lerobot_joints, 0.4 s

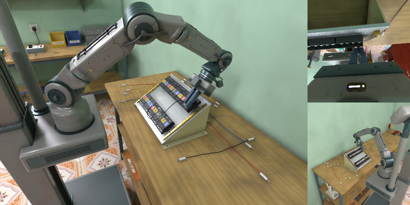R joints 31 46 25 78 -22 97 -3, 514 -167 153, -59 -1 -81, 2 -100 0, 8. Torso joints 484. Base. Camera 124 -675 564, 35 76 -55, 91 -41 1
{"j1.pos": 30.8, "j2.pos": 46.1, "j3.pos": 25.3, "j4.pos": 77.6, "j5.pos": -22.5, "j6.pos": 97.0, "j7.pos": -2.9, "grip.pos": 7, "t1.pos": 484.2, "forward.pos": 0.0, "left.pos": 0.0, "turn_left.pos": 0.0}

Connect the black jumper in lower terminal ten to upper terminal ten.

{"j1.pos": 30.8, "j2.pos": 46.1, "j3.pos": 25.3, "j4.pos": 77.4, "j5.pos": -22.4, "j6.pos": 97.3, "j7.pos": -2.9, "grip.pos": 21, "t1.pos": 484.6, "forward.pos": -0.2, "left.pos": 0.0, "turn_left.pos": 0.0}
